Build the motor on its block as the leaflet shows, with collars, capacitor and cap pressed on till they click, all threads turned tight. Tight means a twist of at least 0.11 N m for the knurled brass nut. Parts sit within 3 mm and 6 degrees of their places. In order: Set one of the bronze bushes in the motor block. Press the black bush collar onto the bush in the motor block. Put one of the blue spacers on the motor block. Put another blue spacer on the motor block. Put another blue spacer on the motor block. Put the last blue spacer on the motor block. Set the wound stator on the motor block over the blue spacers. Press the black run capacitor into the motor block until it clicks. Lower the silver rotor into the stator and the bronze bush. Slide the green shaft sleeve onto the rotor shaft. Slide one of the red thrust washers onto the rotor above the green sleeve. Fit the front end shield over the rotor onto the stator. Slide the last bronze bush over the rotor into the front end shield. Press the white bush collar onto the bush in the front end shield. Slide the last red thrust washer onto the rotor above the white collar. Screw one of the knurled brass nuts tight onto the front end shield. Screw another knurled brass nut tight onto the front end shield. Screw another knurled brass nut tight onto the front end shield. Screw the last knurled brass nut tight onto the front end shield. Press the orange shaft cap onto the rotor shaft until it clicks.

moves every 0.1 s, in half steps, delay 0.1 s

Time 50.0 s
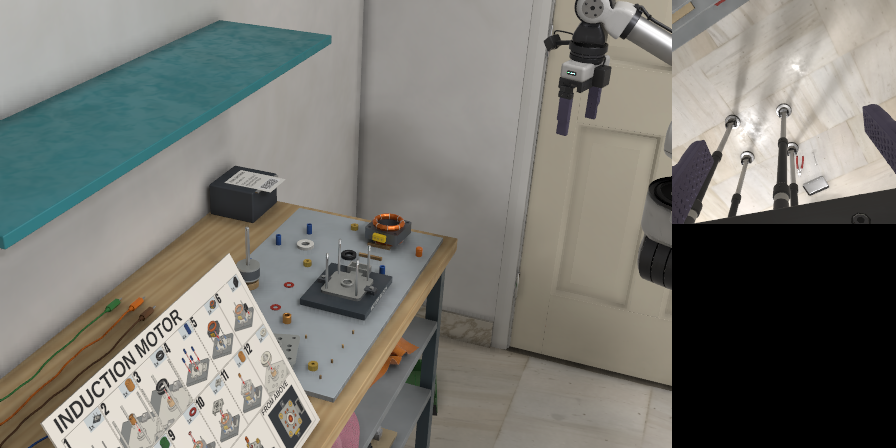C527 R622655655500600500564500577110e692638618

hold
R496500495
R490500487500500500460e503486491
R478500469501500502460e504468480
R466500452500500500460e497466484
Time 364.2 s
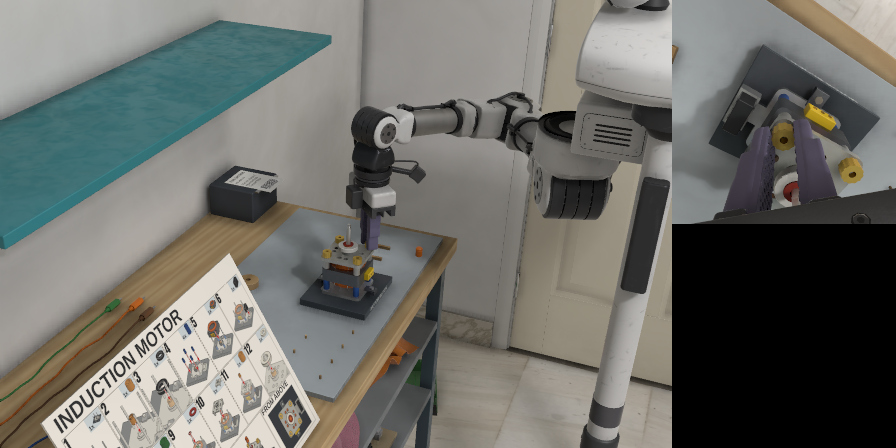C527 R522703620500600500532500405016e595659671

R500500500500616500500
R500500500498620500500e502492500
R500500500498620500500
R500500500500622500500e500490500
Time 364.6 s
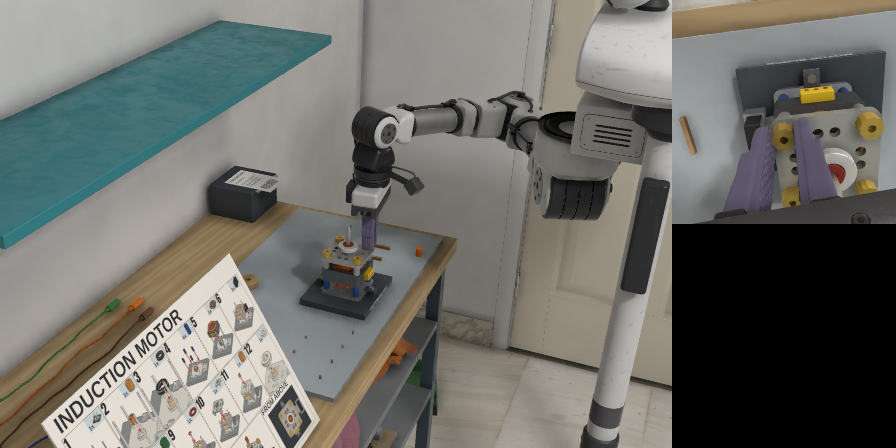C527 R522703620500600500451500413016e595657671

R500500500500622498500
R500500500498620500500e502484500
R500500500498620500500
R500500500500620500500
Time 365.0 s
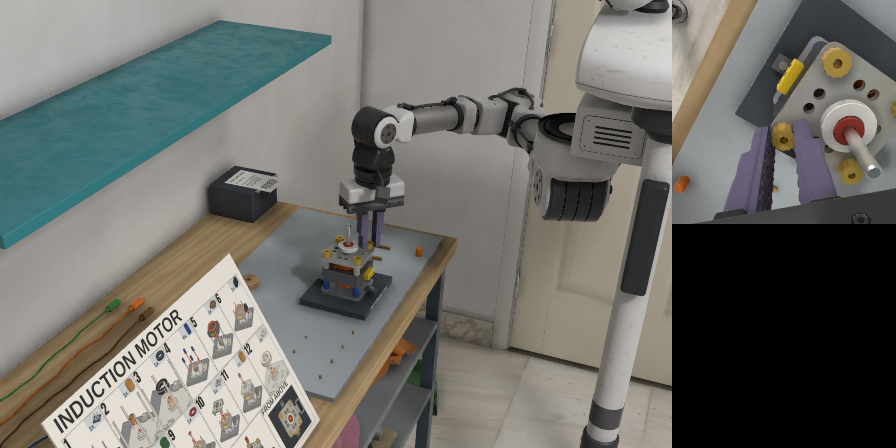C527 R522703620500600500402500482016e596655671

R500500500500622498500e498488500
R500500500498622498500
R500500500498620500500e504490500
R500500500500620500500
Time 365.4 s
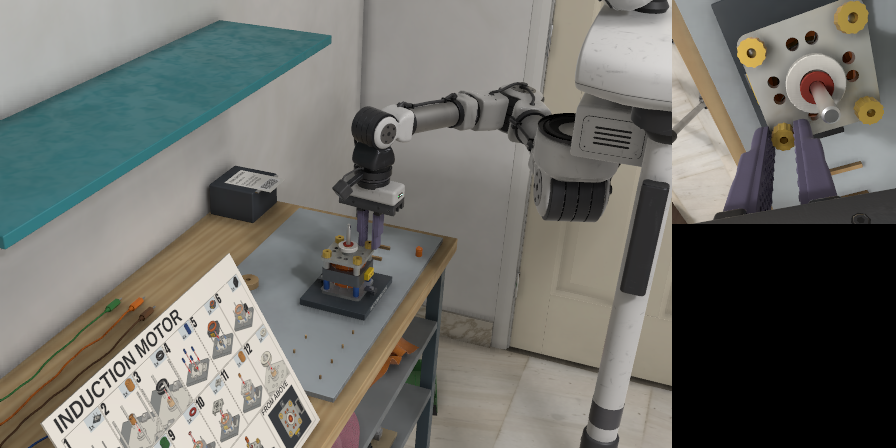C527 R522703620500600500424500565016e596653671

R500500500500622498500e500482500
R500500500500622498500
R498500500498620500500
R498500500498620500500e504488500
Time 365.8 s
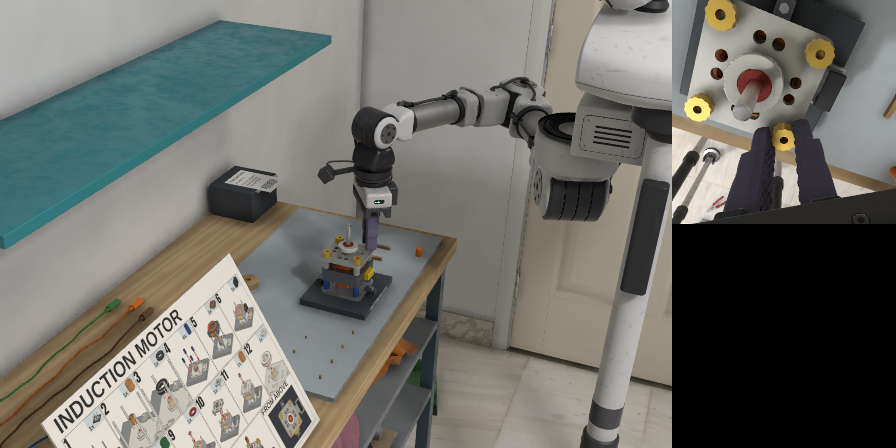C527 R522703620500600500503500600016e596650671

R500500500500622500500
R500500500500622500500e500484498
R500500500500620500500
R500500500498620500500e504478498
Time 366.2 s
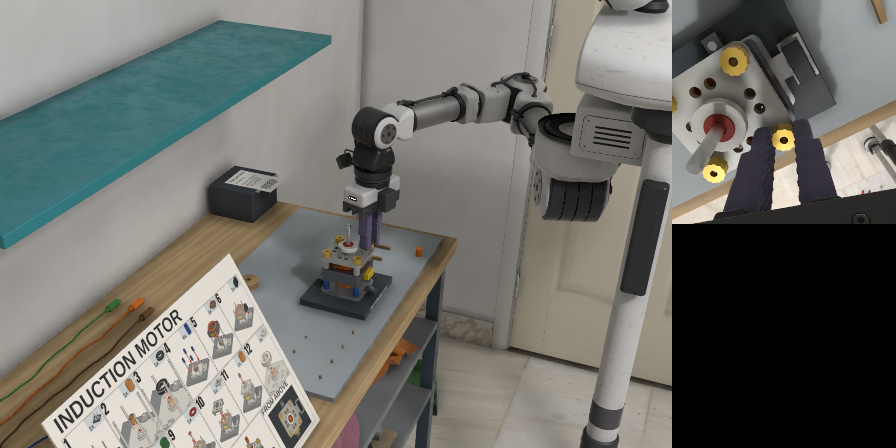C527 R522703620500600500579500561016e596647671

R500500500498622500500
R500500500500622500500
R500500500500620498500e498484498
R500500500500612498510
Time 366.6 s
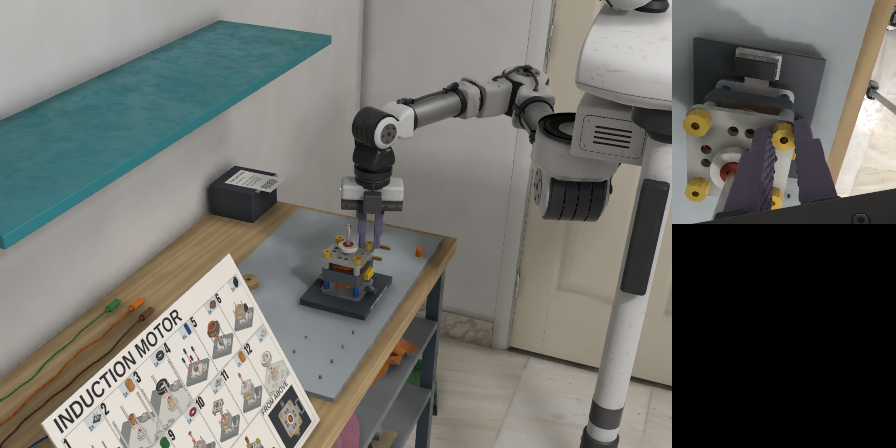C527 R522703620500600500597500477016e597643671

R500500500500572500505
R500500500500528500500
hold
hold
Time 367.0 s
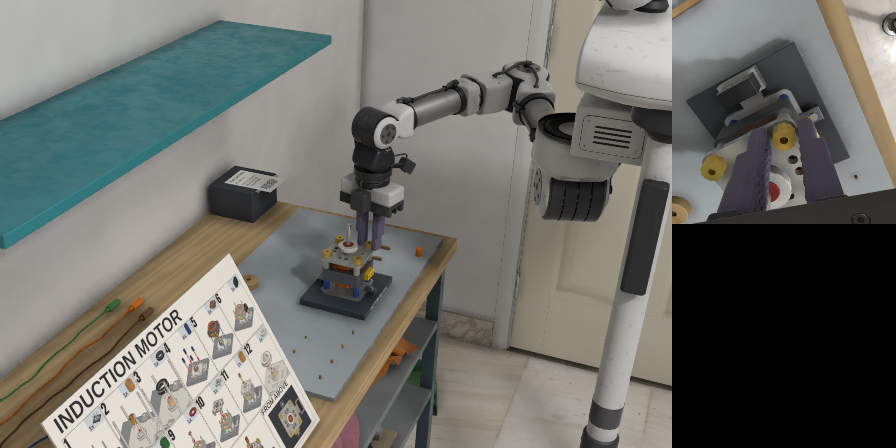C527 R522703620500600500579500438021e597642671

hold
hold
hold
R500500500500450500500e502506502
R500500500500400502500
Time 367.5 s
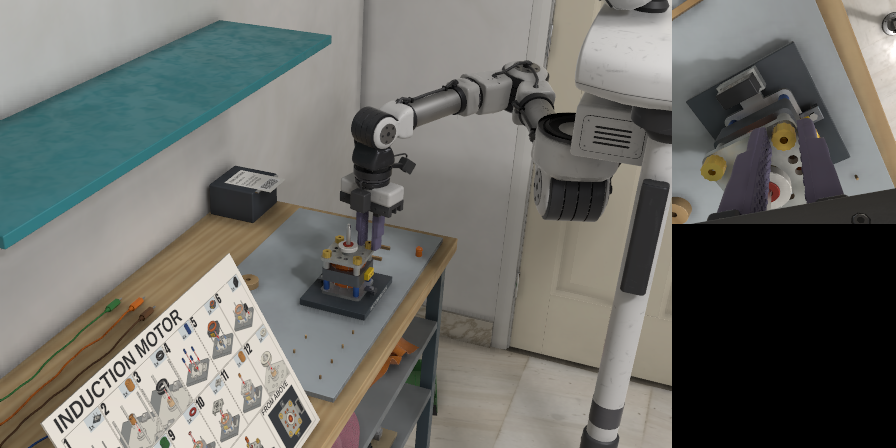C527 R522703620500600500586500450021e597642671

R500500500500380502500e502516502
R500500500500380500500
R500500500502380500500
R500502500502380500500e498516502
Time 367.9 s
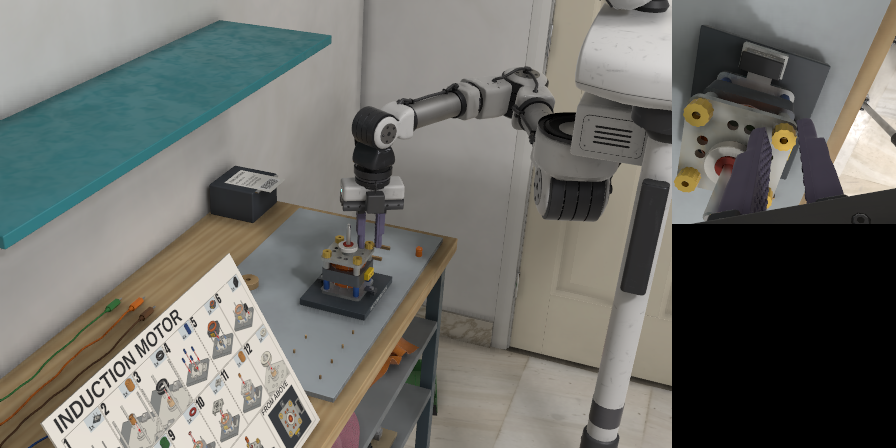C527 R522703620500600500594500534021e596646671

R500500500500378500500
R500500500500378500500e498510500
R500500500500380500500
R500500500502380502500
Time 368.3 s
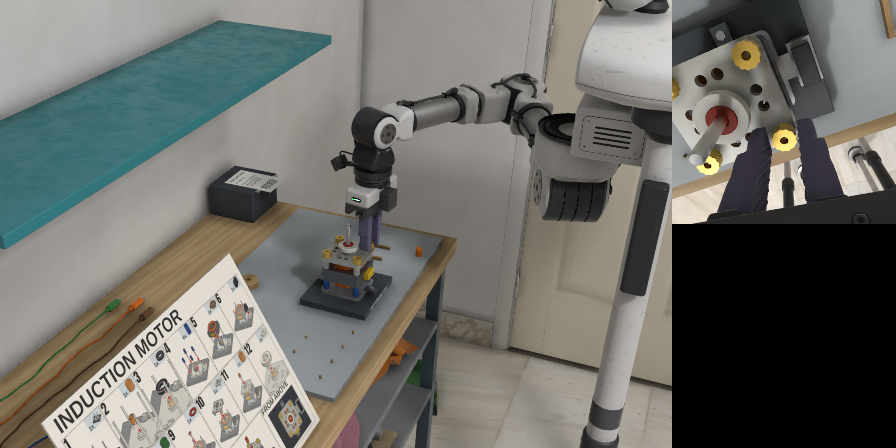C527 R522703620500600500533500595021e596649671

R500500500500380502500e500512500
R500500500500380500500
R500500500502378500500
R500500500502378500500e496510500
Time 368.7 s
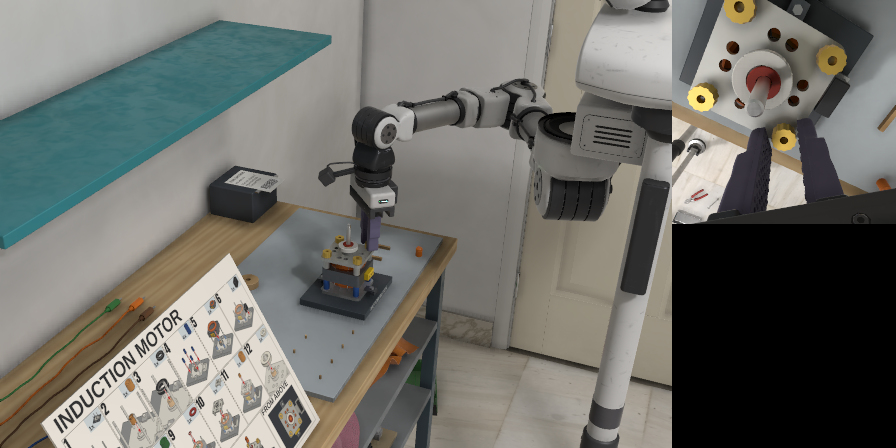C527 R522703620500600500447500585021e596653671

R500500500500380500500
R500500500500380500500e500510502
R500500500500380502500
R500500500502378502500e500508500
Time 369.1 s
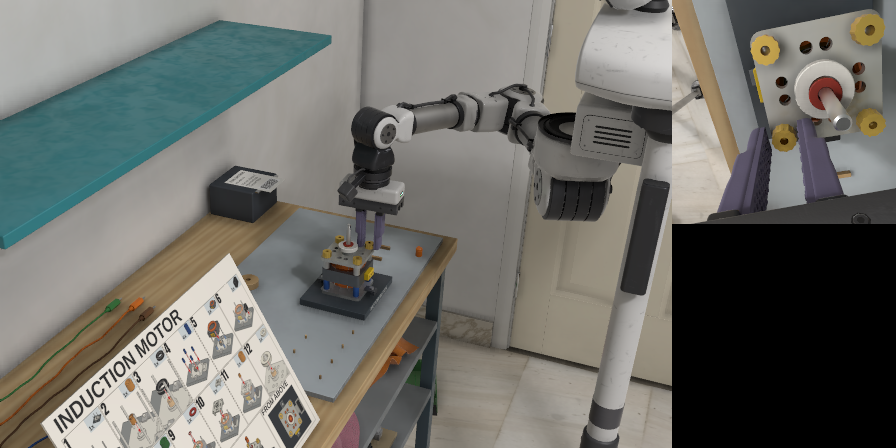C527 R522703620500600500401500513021e596655671

R500500500502378502500
R500500500502380500500e498504500
R500500500500380500500
R500500500500380500500
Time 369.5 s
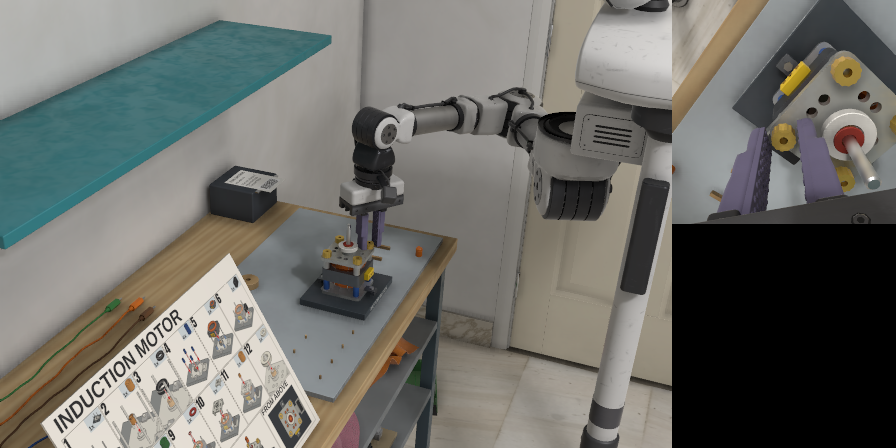C527 R522703620500600500427500432021e595656671

R500502500500378500500e498510500
R498500500502378502500
R500498500500380502500e502506500
R500498500500388500488
